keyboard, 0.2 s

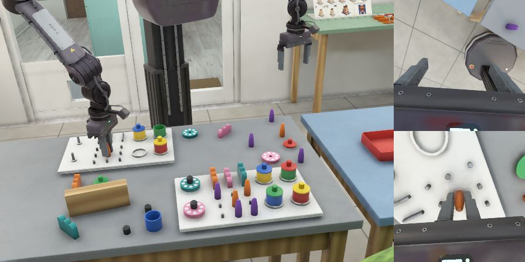R -322 651 1106, 0 100 0, -29 0 -96, 18. L 336 513 1453, 0 100 -1, -88 0 -48, 110. Base. Camera 686, -3 47 88, 100 5 0

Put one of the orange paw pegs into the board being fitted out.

R> z9
